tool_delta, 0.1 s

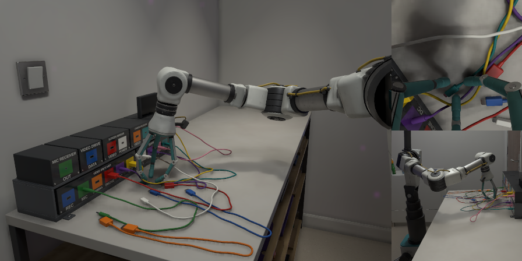R -138 372 881, -24 97 2, 18 6 -98, 26, tips 0 -19 200, 17 10 199, -17 9 198. Base. Camera 393, 0 25 97, 100 1 0

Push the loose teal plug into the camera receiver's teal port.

R501500503500500500505t500500500i501500500m495505501 B500500500
